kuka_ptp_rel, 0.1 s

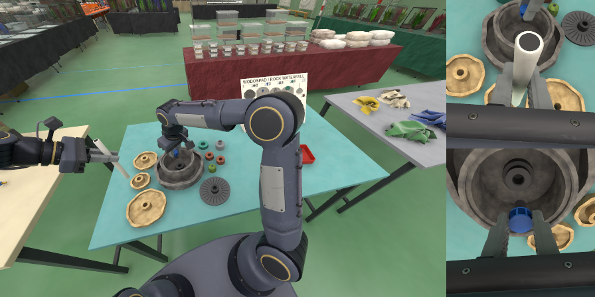R joints -30 35 1 83 -19 58 3, 516 8 131, 21 15 -97, -57 82 0, 25. L joints 10 13 -1 89 32 74 84, 477 194 225, 19 -74 -64, -97 -25 0, 15. Torso joints 393. Base. Head -21 47. Camera 47 -28 607, 63 -25 -73, -37 -93 0

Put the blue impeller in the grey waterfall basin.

R: PTP_REL {A1 0.28, A2 0.39, A3 -0.14, A4 0.92, A5 -0.16, A6 -1.36, A7 0.07}
R: GRIP(17.4)
L: GRIP(1.4)
